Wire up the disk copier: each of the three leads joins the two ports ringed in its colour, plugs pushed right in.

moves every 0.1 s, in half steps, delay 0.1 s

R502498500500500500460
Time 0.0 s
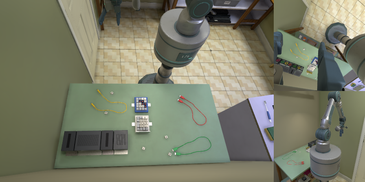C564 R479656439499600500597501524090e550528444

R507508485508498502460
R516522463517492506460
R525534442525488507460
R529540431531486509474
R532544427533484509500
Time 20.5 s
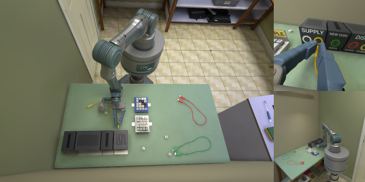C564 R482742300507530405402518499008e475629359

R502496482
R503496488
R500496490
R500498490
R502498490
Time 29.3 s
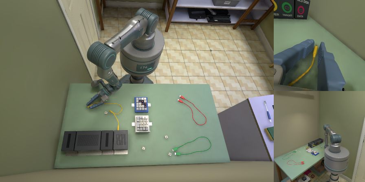C564 R426750338423533445439490579017e468636362

R502506502
hold
hold
R501504504502500500484
hold
hold
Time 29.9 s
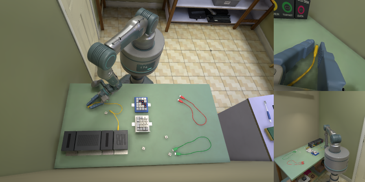C564 R426751338423532445439491579016e467637362

R501504506
hold
hold
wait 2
R501482506
R499462504503502497500
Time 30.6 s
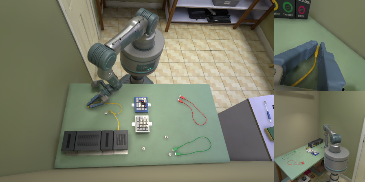C564 R426751337423532444439490579008e467638362

R500450492510500492500
R501456484517500487500
R501464476522500482500
R500472471527500479500
R501476466529498478500
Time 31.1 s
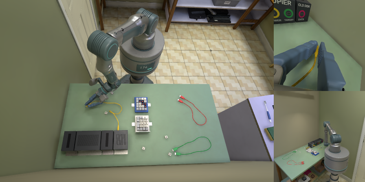C564 R426742334426545449438486578008e472619365

R502476462529498478500
R503478460529498478500
R503480456529498478500
R504482454528494475500
R508482455524492474500
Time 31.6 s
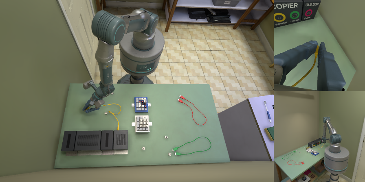C564 R426736323438570464434478571008e480601370

R509486459518488475500
R512490462511484476500
R512494466504480474500
R513496470498476473500
R514498474491474474500
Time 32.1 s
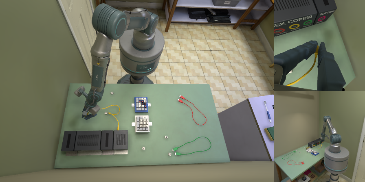C564 R429734312460587470421485559008e480597373

R514502481489472475500
R517506487489474477500
R518508492486476479500
R522510494483476482500
R521510496478480487500
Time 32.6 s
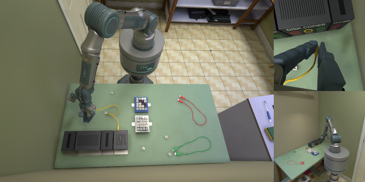C564 R433735306489589455408508539008e472599377

R521510498475484493500
R516508499472486496500
R512506501469488500500
R508504502467490503500
R504502501464492505500
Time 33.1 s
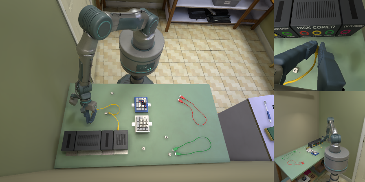C564 R437738304503576436405521521008e464605379

R502502500466494505500
R502504500466496507500
R502502500466496507500
R502504498466496505500
R501506496468498505500
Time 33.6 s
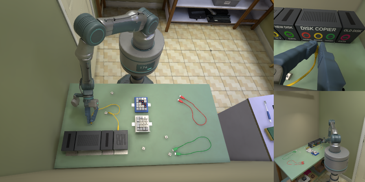C564 R437739304504553415403521509008e456615380

R502510490470498506500
R503512486474498505500
R502508480483498502500
R503500476
R504496482
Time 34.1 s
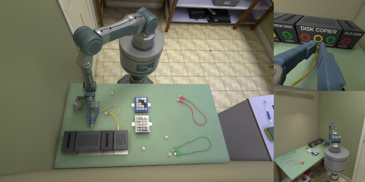C564 R437742300504531405402518501008e451631378

hold
hold
hold
R501494496
R500492490500498502500
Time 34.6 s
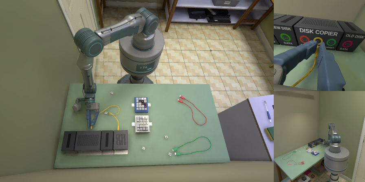C564 R437742298504531405402518501008e452631377

R501494488
R500496490
R502496490
R502496490
R502498492
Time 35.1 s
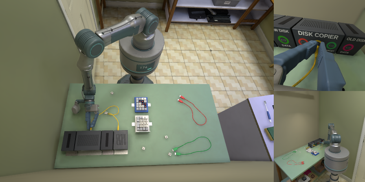C564 R437741294505531405402518500008e453631376

R502498492
hold
hold
R500496490
R501496484
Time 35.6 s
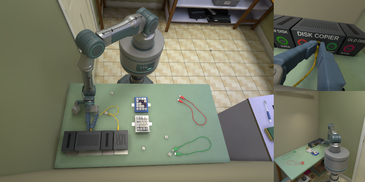C564 R437742293505531405402518500008e454631375

R500496480
R501496478
R500496480
R499496484
hold
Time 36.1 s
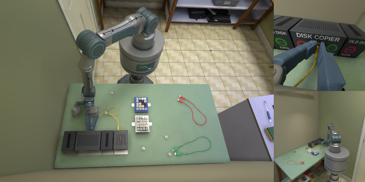C564 R437742291506532405402518500007e454632374

hold
R500496498
R501496506
R500496508
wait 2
R501496506500500500518
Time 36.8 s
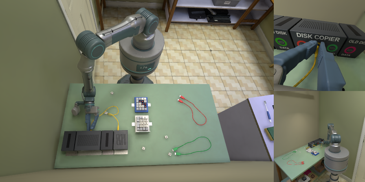C564 R437742291505531405402518500008e454632374

hold
hold
hold
R501482506
R501458516
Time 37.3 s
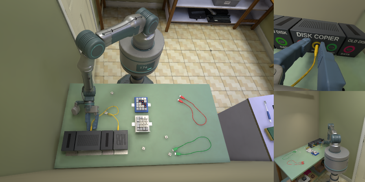C564 R437741292505531405402518501026e454632375

R506446522505502497500
R517450518516506493500
R528458512524510491500
R539464510529512488500
R543470511532512486500
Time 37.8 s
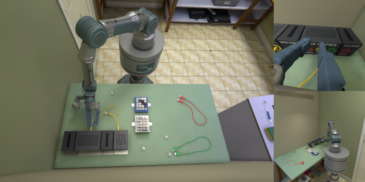C564 R441730296502543410403522509026e459615377

R547472510532514486500
R554474508532514486500
R560476507532514484500
R564478508532516486500
R567478511532518486500
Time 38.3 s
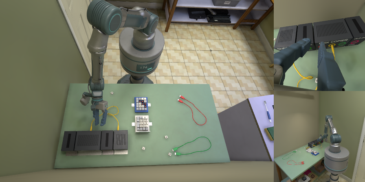C564 R455724298498567426409530529026e475595377

R574480510532518486500
R577482511529520488500
R577486511526520491500
R575488512524520493500
R570490515522520494500
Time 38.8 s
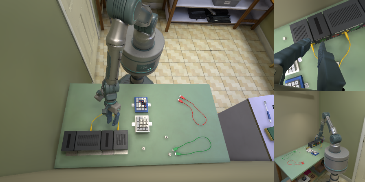C564 R475720300494585447420528553026e494583377

R562494516517518498500
R554496514512514501500
R548500513510512500500
R548500515511512498500
R561500519513516499500
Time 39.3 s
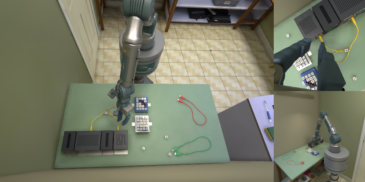C564 R489718303488591461430520568026e507579377

R585500525516524501500
R602504530519528506500
R605506533516530510500
R603508537514530511500
R600510538512530513500
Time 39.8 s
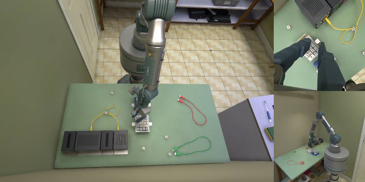C564 R513720310476595478448507585026e524578375

R600512540510530512500
R601516544507530514500
R599516544507530514500
R599516546507530514500
R597516546507528514500
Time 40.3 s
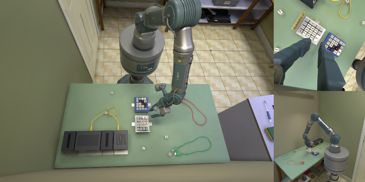C564 R540724321460592495474494596026e547584373

R596518547507528516500
R594520547507530516500
R594520547505530515500
R594520549507530516500
R593520551507530516500
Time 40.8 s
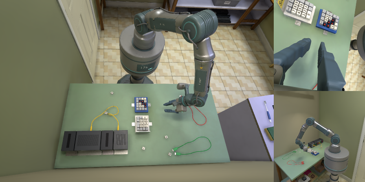C564 R566729334447584513503487599026e568597372

R591522551507530516500
R589524550509532516500
R586524547508532518500
R579524544508530518500
R567526541508528518500
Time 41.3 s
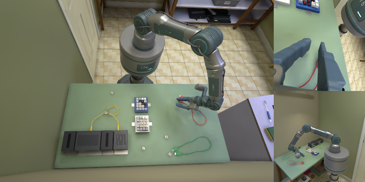C564 R591736347440573534534484593026e586616372

R556530535509526516500
R540534525508520512500
R516536512503510505500
R500528502
R494512499
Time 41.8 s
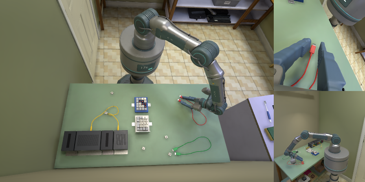C564 R603745354439563548551484585026e594637372

R496502499
hold
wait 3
R494496501
hold
hold
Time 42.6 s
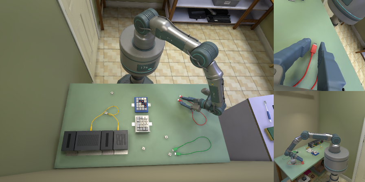C564 R602746354440564548550484585026e594638371

hold
R501506504
R503516507500502502500
R501518506
R499516504
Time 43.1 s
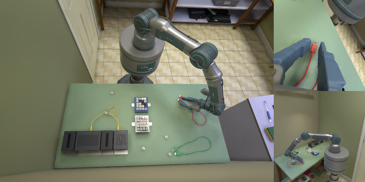C564 R603748354440563549551484584026e594640371

R498512502
R498512502
R498510502
R498508502
hold
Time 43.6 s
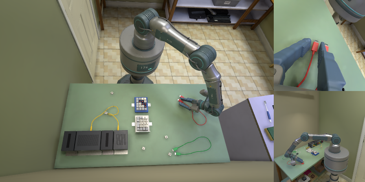C564 R603752354440563548552485584025e595644371

hold
R500504502502500498475
hold
hold
hold
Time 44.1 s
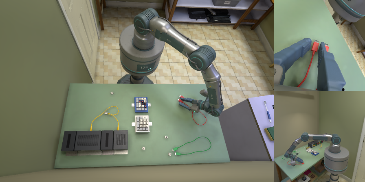C564 R603752354439563549552485584021e595645371

hold
hold
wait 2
R499482504
R499458504
R494432501497510497500
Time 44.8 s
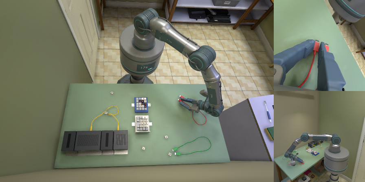C564 R603751354440563549552484584015e595644371

R488418497493522496500
R485406493491530494500
R488400491489532494500
R486394491489534496500
R484392490491536496500
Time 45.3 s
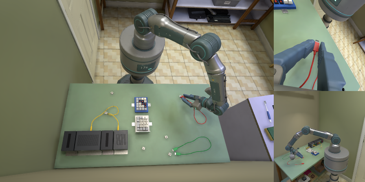C564 R601730353453569555566487574015e586620370

R480390489491536496500
R478390489491534496500
R478392489491534496500
R478392489491534496500
R478392489491532496500
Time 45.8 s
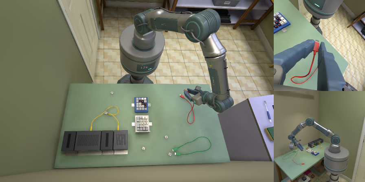C564 R596701350475576560586489549015e570595374

R476392489491532494500
R474394488493534494500
R470394487493534496500
R468394487493532496500
R468394489493532496500
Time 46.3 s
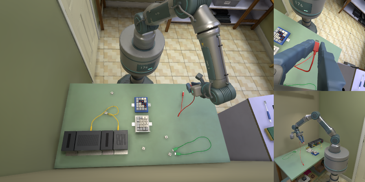C564 R589673346498582557597488521015e554576385

R466396488493534496500
R464398488491534496500
R460398487491534494500
R455400488493534494500
R450404487493534496500
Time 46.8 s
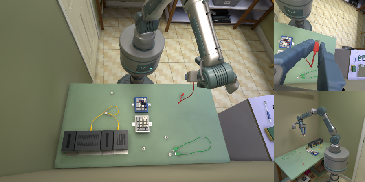C564 R580645342519586547598484491015e540564398

R446406486493536496500
R440410485491536494500
R432416485491536494500
R423428485493536496500
R416438484493536496500
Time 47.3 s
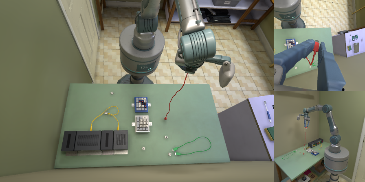C564 R565621338537587531589477460015e529557411

R408450482493536496500
R399462484495536497500
R397470486495534497500
R395478485495532497500
R395484485494532499500
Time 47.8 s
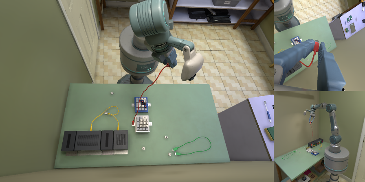C564 R539608333549587511569470434015e521555419

R393488485494532499500
R393492485495532497500
R401496487495530497500
R438500493496518499500
R480500500498506502500
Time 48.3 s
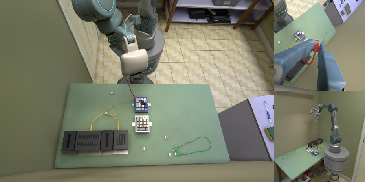C564 R510606328553585492546464419015e514555420

hold
hold
hold
R502498502
R503498503
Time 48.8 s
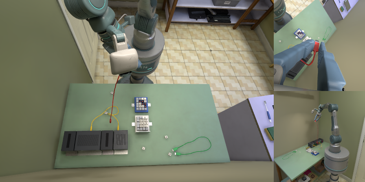C564 R508606327552585490544463418015e513555420

R507498504
hold
hold
hold
hold
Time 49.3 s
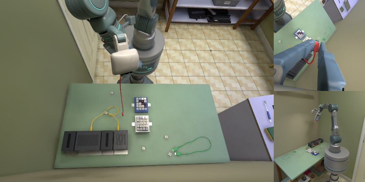C564 R508606327552585490544463418015e513555420

R456500497498514500500
R410504491495528497500
R388508488493532494500
R390512486495532495500
R395516485495532497500
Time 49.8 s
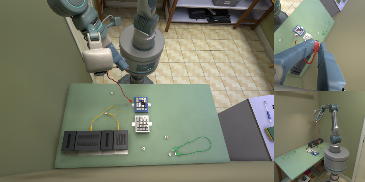C564 R493607325552583479529460413015e508556419

R397520486495534497500
R396526488495534495500
R398532488495534495500
R401542487493536494500
R409550486493538492500
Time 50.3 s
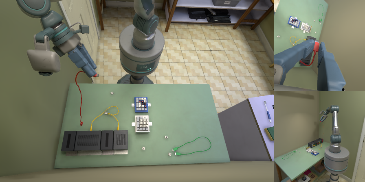C564 R464614320548579461500455410015e497560415

R421564487495538493500
R433578488496538491500
R452592487496536491500
R468600489496534491500
R482604490496534491500
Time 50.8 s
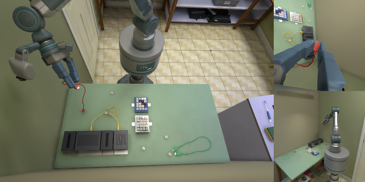C564 R443633316538572442466453419015e488563413

R488604491498534491500
R493606492498532489500
R498608491498530489500
R502608492498530489500
R505606495500530490500
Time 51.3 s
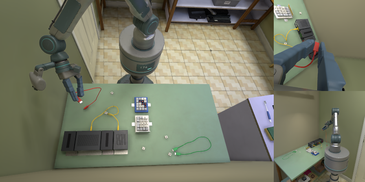C564 R439662312526567431439456434015e483567409

R509604496500528490500
R511604494500528490500
R514606493500528490500
R514606493500528490500
R516604493499530487500
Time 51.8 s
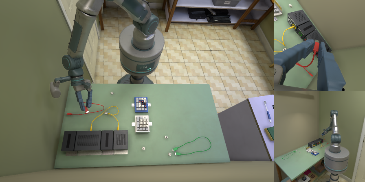C564 R441692310514565425420463453015e475576399

R516604493499530487500
R516604493500530490500
R518604492500532490500
R518600492498532489500
R519596490498532489500
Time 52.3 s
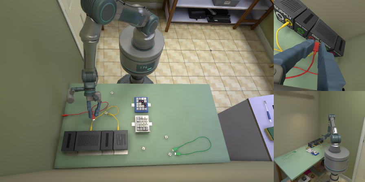C564 R445721307500564423406473478015e469592385

R517586487498530491500
R514572483497528493500
R509540477499518496500
R504510474
R501496484
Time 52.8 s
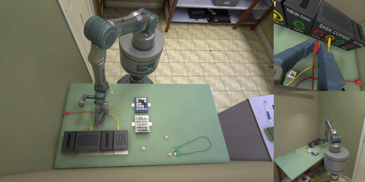C564 R449742302486563424402481502015e470610370

hold
hold
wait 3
R500494502
hold
hold
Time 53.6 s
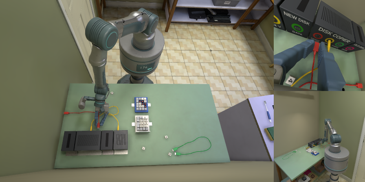C564 R449742300486563424402481502015e471610370

hold
R503498495500504502500
R504500489
R505500487500504502500
R503498488
R500496490
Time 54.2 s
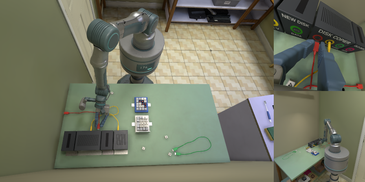C564 R449742298484563424402480504015e473610368

R500496490
R502498490
R504498493
R503498495
hold
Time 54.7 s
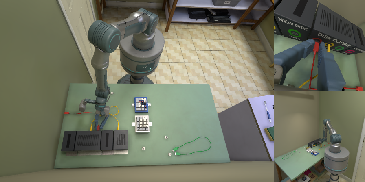C564 R449742295483563424402480505015e474611367

hold
R502498490
R501498484
R502498480
R503498476
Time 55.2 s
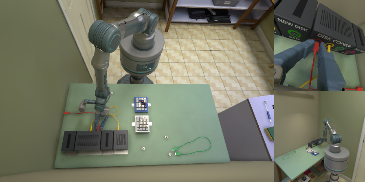C564 R449742295483564425402480505015e474611367

R503498476
hold
hold
hold
R501496496
R501496506
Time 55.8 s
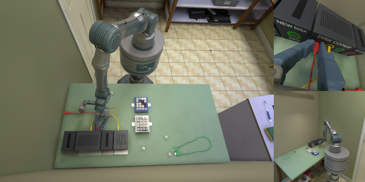C564 R449742294483564425402480505015e475611366

R502496509
hold
hold
R501494504
hold
hold
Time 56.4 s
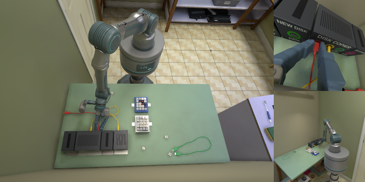C564 R449742294483563424402480505015e474611367

hold
R501496504500500500511
hold
hold
hold
